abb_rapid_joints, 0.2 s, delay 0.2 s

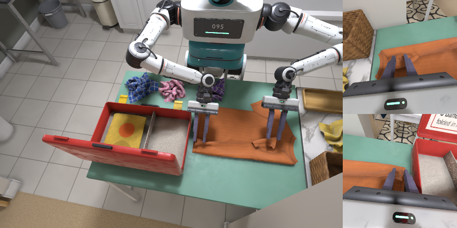R joints 97 13 -117 110 -144 79 -66, 546 -20 44, 78 0 -62, 0 -100 0, 30. L joints 65 75 -80 136 28 -65 75, 496 285 65, 75 0 -66, 0 -100 0, 30. Torso joints 284. Base. Camera 932 14 932, -48 -18 -86, -19 98 -9
T_ROB_R: MoveAbsJ [97.1,12.6,-116.7,110.2,-144.4,78.7,-65.6], vmax, fine, tool0;
T_ROB_R: g_MoveTo 29.9;
T_ROB_L: MoveAbsJ [65.0,75.2,-80.4,136.1,28.2,-64.9,74.5], vmax, fine, tool0;
T_ROB_L: g_MoveTo 29.6;
Set_torso [284.3];
Set_base [0.0,0.0,0.0];

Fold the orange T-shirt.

T_ROB_R: MoveAbsJ [100.0,14.5,-111.4,111.4,-129.9,77.0,-72.5], vmax, fine, tool0;
T_ROB_L: MoveAbsJ [70.8,75.0,-77.0,136.1,48.1,-72.3,66.3], vmax, fine, tool0;
Set_base [-0.2,0.0,0.0];
